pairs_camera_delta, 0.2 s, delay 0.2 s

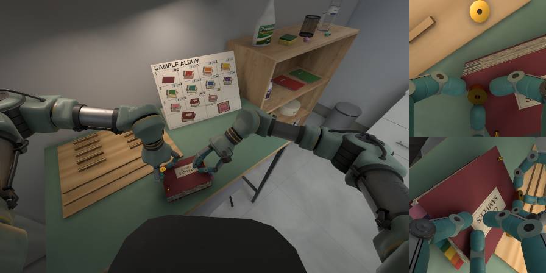R -21 106 584, -71 65 26, -63 -76 18, 16, tips 0 -15 146, 14 8 147, -14 8 147. L -151 124 587, 0 68 73, 85 -39 36, 30, tips 0 23 132, 20 -12 132, -20 -12 132. Base. Camera 561, 0 -69 -73

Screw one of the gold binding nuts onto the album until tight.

R: position x=+1 y=+4 z=+5 rotation rx=+0.0 ry=+0.2 rz=-0.2 grip=+8 thumb thumb_x=+0 thumb_y=-10 thumb_z=+4 index index_x=+0 index_y=+0 index_z=+0 middle middle_x=-2 middle_y=+1 middle_z=+1 | L: position x=+0 y=+0 z=+1 rotation rx=-0.2 ry=-36.8 rz=-39.4 thumb thumb_x=+0 thumb_y=+1 thumb_z=+0 index index_x=+0 index_y=+0 index_z=+0 middle middle_x=+0 middle_y=+0 middle_z=+0 | base forward=+0 left=+0 turn_left=+0.0
